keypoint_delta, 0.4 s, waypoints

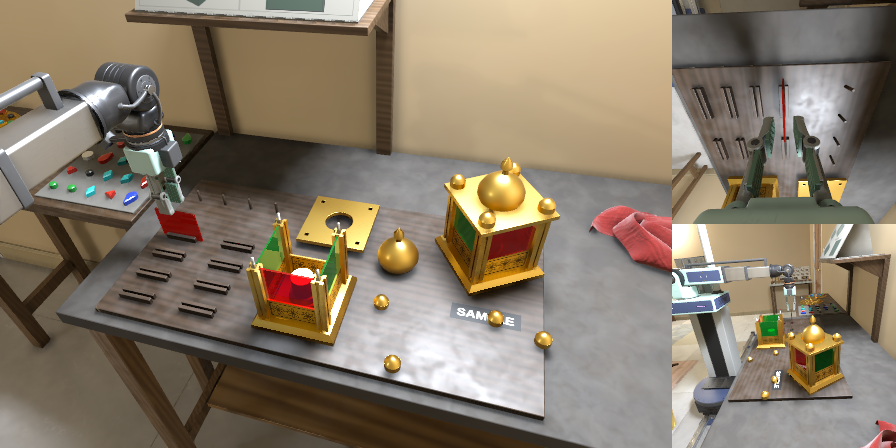R -341 551 693, 0 100 0, 29 0 96, 24. Camera 659, -4 67 74, 100 6 0

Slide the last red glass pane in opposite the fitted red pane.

R499528500500501500500501500
